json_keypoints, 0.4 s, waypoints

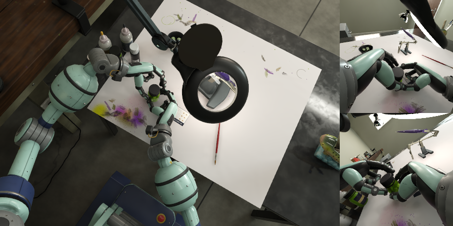R 611 186 33, 36 85 -38, 92 -39 0, 35, tips 15 20 124, 22 70 125, 5 69 125, -10 43 56. L 614 194 69, -17 -59 -79, -96 27 1, 55, tips 15 -11 124, 23 -82 125, 6 -82 125, -10 -40 66. Camera 311 -13 973, 28 12 -95, 55 -83 5
{"right": {"points": [568.2, 83.9, 78.6, 586.3, 196.9, 33.3, 636.6, 175.8, 33.5], "thumb": [15.3, 19.7, 124.3], "index": [22.3, 69.7, 125.1], "middle": [4.8, 68.9, 124.9], "ring": [-10.2, 42.7, 56.2]}, "left": {"points": [634.2, 264.3, 163.6, 577.5, 204.0, 68.9, 650.2, 183.9, 68.2], "thumb": [15.1, -11.4, 124.3], "index": [23.5, -81.8, 125.0], "middle": [6.2, -81.8, 125.0], "ring": [-9.8, -39.9, 65.5]}}

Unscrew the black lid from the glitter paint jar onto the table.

{"right": {"points": [567.1, 83.6, 77.0, 592.1, 194.1, 32.5, 629.3, 178.3, 32.5], "thumb": [18.2, 63.7, 106.3], "index": [21.1, 48.6, 118.2], "middle": [5.0, 47.9, 116.0], "ring": [-10.2, 42.2, 56.3]}, "left": {"points": [663.7, 248.4, 164.4, 586.3, 218.7, 69.6, 643.8, 168.3, 69.3], "thumb": [15.3, -11.6, 124.2], "index": [24.1, -82.4, 125.2], "middle": [6.2, -82.2, 125.0], "ring": [-9.8, -40.5, 65.4]}}
